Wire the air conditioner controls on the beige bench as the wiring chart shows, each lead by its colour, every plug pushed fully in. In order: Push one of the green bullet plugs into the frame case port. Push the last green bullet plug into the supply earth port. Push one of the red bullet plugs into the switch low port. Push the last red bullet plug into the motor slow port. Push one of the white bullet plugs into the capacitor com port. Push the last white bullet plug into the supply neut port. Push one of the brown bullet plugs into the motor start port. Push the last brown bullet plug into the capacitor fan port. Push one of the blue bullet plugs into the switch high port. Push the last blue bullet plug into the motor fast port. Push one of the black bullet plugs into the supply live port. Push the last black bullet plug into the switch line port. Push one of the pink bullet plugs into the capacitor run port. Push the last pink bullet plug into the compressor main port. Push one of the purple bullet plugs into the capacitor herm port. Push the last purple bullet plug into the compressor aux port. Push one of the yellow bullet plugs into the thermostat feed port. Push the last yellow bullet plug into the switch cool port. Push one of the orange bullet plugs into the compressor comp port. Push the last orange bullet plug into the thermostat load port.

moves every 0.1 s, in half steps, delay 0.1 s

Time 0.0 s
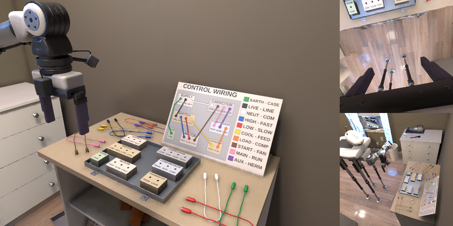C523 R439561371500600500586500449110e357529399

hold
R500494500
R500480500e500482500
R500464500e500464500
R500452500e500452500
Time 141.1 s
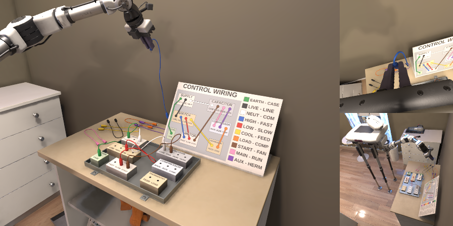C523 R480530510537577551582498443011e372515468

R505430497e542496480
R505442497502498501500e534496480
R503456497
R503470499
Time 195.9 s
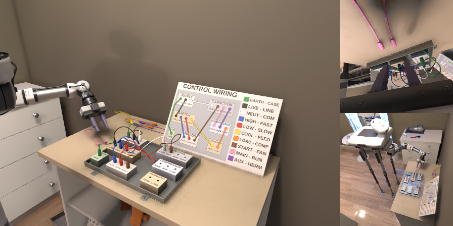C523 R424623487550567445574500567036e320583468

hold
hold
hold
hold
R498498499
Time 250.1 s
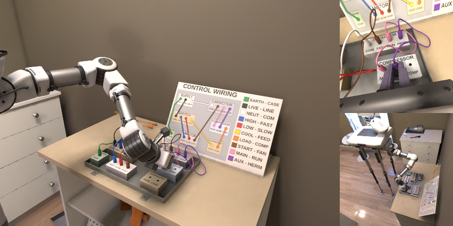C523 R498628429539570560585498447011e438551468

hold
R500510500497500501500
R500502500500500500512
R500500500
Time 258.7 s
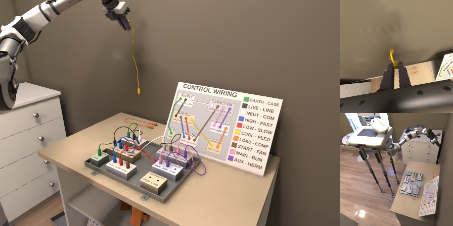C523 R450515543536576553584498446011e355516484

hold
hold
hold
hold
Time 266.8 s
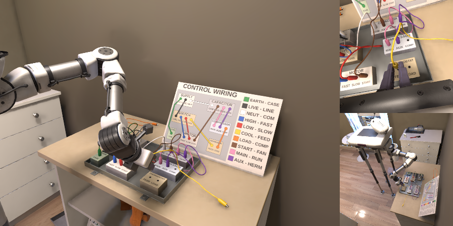C523 R483620413535577553585499447011e441540463

hold
hold
hold
hold
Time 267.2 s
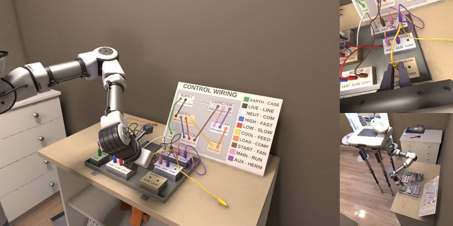C523 R483620413535578553585499447011e441540463

hold
R498510499
R498518499
R498524499
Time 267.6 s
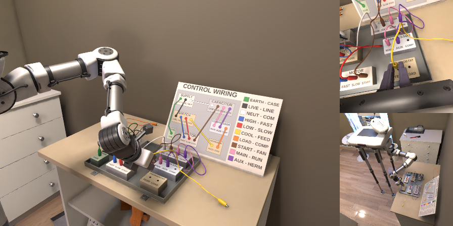C523 R483621413535578553585499447011e441542463

R500524500
R500522500
R500518500e507504492
R500514500e503502497
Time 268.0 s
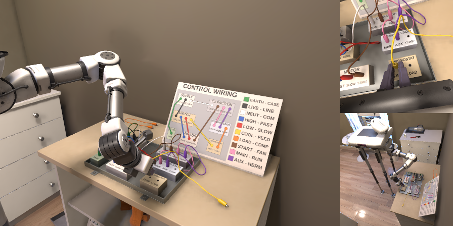C523 R483626413535578553585499447011e442544463

R500512500
hold
hold
hold
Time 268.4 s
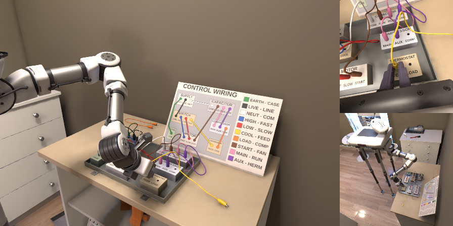C523 R483627413535577553585499447011e443545462

hold
hold
R502512501
R502520501
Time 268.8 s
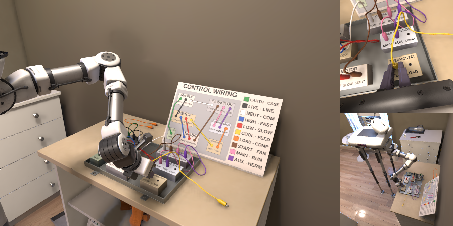C523 R483627413535577553585499447011e443545462

R502526501
R501530503
R502526501
hold
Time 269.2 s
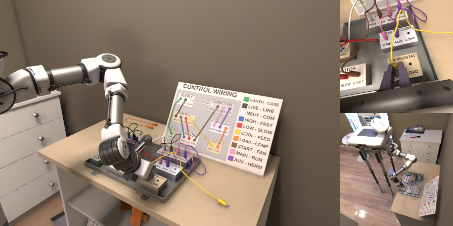C523 R483628413535576554585498447011e443546462

hold
hold
hold
hold
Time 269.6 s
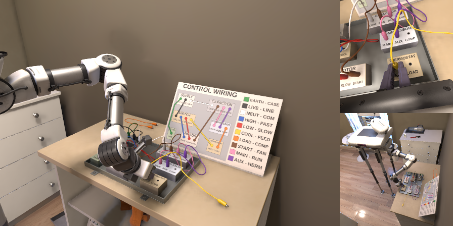C523 R483629413536576555585499447011e444547461

R500514500497500503500
R500502500499500502512e500496500
R500500500e500494500
Re501494498
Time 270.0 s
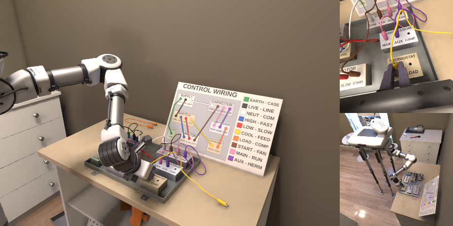C523 R483629413535576555585499447011e444546461

R500500500498500499500
R499496497
R492478487
R486454472499498502513
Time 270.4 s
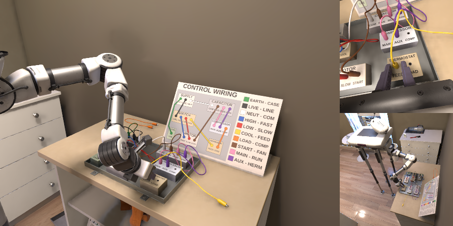C523 R483628413535576555585499447023e444545461

R491420470494494504500e501450492
R506396475485486508500e489416494
R532408479470470515500e482444509
R556440476453456520500e487498515
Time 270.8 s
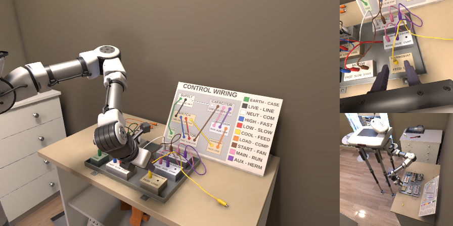C523 R482610407529581551588498453036e442533460

R571476475443448519500e494542517
R576500475438446515500e497560516
R578510473438446509500
R581510472438446503500
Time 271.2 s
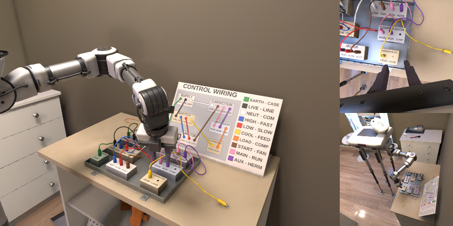C523 R495605402505597524599499484036e442541463

R585510471437446494500e489588513
R587510472437446487500
R591508473439446482500
R594508472440446478500
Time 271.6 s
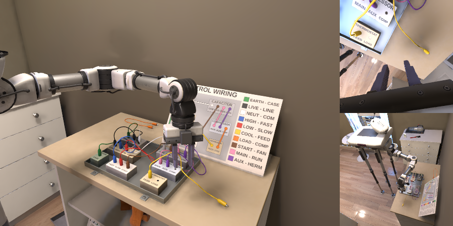C523 R512607397505598480597500524036e440558465

R597516475444446471500
R595530479448446466500e466594501
R581556485458454467500e464596494
R561576488467464472500e465596484
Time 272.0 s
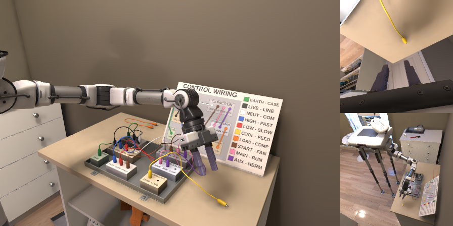C523 R532610392535579451581501559036e434576466

R540572492479476480500e473578480
R525554496488486485500e482552484
R511530497
hold
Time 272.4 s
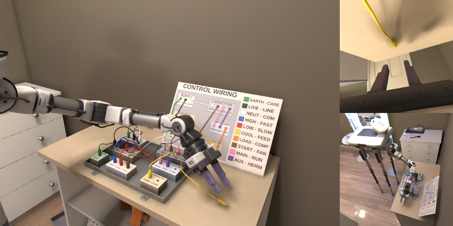C523 R543624391556563447568502574036e429592462

hold
hold
hold
R502518501500496500500
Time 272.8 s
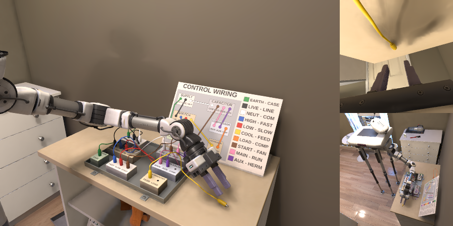C523 R543624391557563447568501574036e429592462

R501536503500494500500
R501548503500492500500
R501548504502494501500
R501542503502496501500e494514494
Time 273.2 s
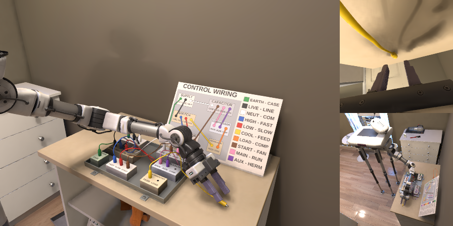C523 R543631391559563449564501577036e427596461

R499534502e497508497
R499520502
hold
hold
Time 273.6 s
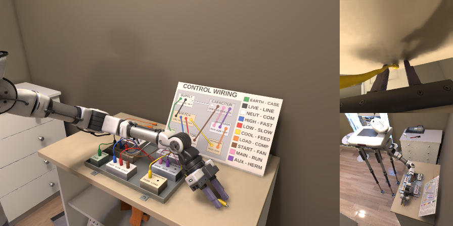C523 R543637391559563450564501577036e427598460

R500504500500500500464
hold
hold
hold
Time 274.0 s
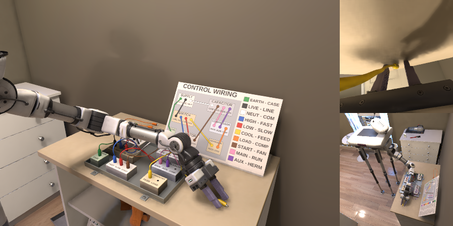C523 R543637391560563450564501577021e427598460

hold
hold
hold
hold
R496474505
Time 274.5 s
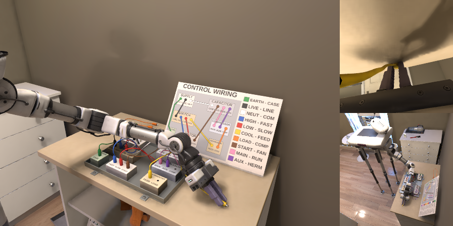C523 R543637391560563450564501577012e427598460

R491442510503502503500
R470410522511510512500e506438538
R446398535518518521500e509410549
R430394546525524527500e508394551
